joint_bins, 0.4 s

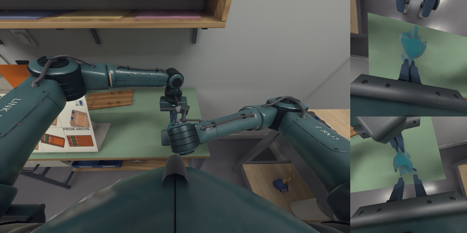R joints 72 18 -93 129 39 -103 102, 363 -9 177, 55 4 -84, 6 -100 0, 26. L joints 92 11 -106 79 99 -77 -114, 472 7 151, -8 0 -100, 0 100 0, 3. Torso joints 472. Base. Head 0 48. Camera 108 0 578, 67 0 -74, 0 -100 0

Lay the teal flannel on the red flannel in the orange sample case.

137 166 126 155 142 158 92 70 129 129 128 129 129 127 128 0 126 128 128 128 128 128
